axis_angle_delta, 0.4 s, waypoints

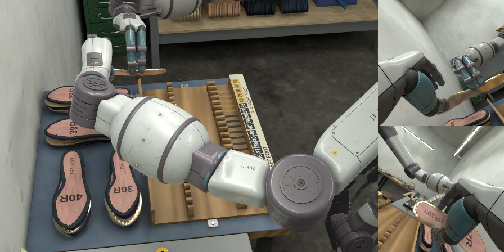R 696 -108 177, 1 73 -69, -3 68 73, 48, tips 22 22 153, 30 90 155, 6 91 154. L 783 -44 237, 4 -70 -71, -1 71 -70, 36, tips 21 -30 153, 30 -86 154, 6 -86 155. Base. Camera 712 1062 993, -10 -75 -66, -99 12 1

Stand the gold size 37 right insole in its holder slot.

right position: 0.0 0.2 -0.1; rotation: 0.20 0.59 0.78 0.6; gripper: 3.4; thumb: 0.1 2.3 -0.4; index: 0.0 -1.5 -0.3; middle: 0.0 -0.8 -0.2
left position: 0.0 0.0 -0.2; rotation: -0.83 -0.55 -0.11 0.6; gripper: 3.4; thumb: 0.0 -0.2 0.0; index: 0.0 0.1 0.0; middle: 0.0 0.2 0.0
base: 0.0 0.0 0.0
